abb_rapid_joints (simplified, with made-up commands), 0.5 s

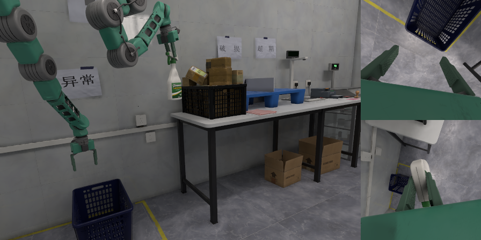R joints 75 -58 70 123 66 -154 66, 82 -532 1175, 9 -32 -94, -96 -26 0, 24. L joints -42 29 -6 26 15 -57 57, 325 -54 607, 0 0 -100, 0 -100 0, 104. Torso joints 418. Base. Camera -880 276 1047, 74 -65 -18, -66 -75 -5
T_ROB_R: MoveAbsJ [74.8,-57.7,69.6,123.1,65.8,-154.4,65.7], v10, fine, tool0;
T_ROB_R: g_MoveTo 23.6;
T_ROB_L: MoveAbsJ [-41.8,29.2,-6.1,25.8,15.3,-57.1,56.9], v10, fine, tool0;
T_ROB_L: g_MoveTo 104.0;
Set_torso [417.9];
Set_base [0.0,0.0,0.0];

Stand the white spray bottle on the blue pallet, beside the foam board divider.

T_ROB_R: MoveAbsJ [74.8,-57.8,70.2,122.9,66.0,-154.6,65.9], v300, fine, tool0;
T_ROB_R: g_MoveTo 0.4;
T_ROB_L: MoveAbsJ [-42.0,30.3,-6.7,24.8,15.1,-56.4,56.9], v300, fine, tool0;
Set_base [-107.2,-109.4,4.0];
